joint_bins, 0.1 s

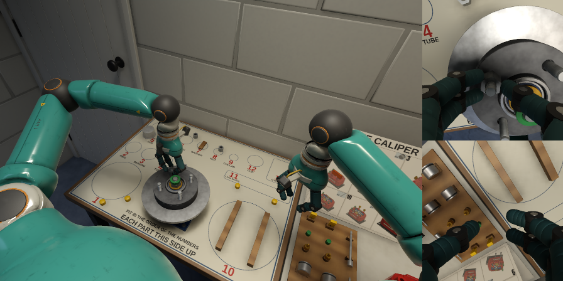R joints 106 86 -46 116 112 -109 5, 424 -267 211, 0 0 -100, 55 84 0, 28, tips 0 -23 145, 12 22 146, -12 22 146. L joints 122 62 -73 117 -75 91 -23, 428 102 132, 0 0 -100, -28 -96 -1, 17, tips 0 17 145, 12 -17 146, -12 -17 146. Torso joints 372. Base. Camera 24 -195 710, 68 28 -67, 42 -91 5

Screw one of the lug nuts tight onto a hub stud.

127 128 128 128 128 129 128 57 128 128 128 128 128 128 128 128 128 131 128 124 128 129 125 168 41 128 128 128 128 128 128 128 128 128 129 128 128 128
